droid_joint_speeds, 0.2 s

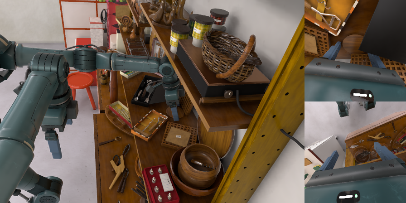R joints 110 26 -84 112 -68 96 -92, 348 -53 1046, 0 0 -100, 0 100 0, 110. L joints 82 15 -63 30 64 -77 2, 714 238 905, 31 -5 -95, 16 99 0, 83. Torso joints 340. Camera 516 -498 1535, 10 78 -62, 99 -4 10

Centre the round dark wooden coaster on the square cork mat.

[0.00, 0.00, 0.00, 0.00, 0.00, 0.00, 0.00, 0.00, 0.00, 0.00, 0.00, 0.00, 0.00, 0.00, 0.00, 0.34, 0.000]
